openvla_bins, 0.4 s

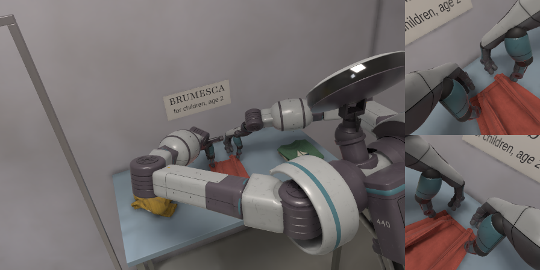R 160 89 1672, 2 89 46, -55 -38 74, 48, tips 21 24 153, 30 92 155, 6 93 154. L 49 127 1651, 26 81 52, 8 51 -85, 49, tips 21 -23 153, 30 -93 154, 6 -93 154. Base. Camera 1030, -13 -84 -53

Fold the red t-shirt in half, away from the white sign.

129 140 137 122 131 125 103 128 128 128 128 128 128 128 128 128 130 139 136 122 129 128 106 128 128 128 128 128 128 128 128 128 128 128 128
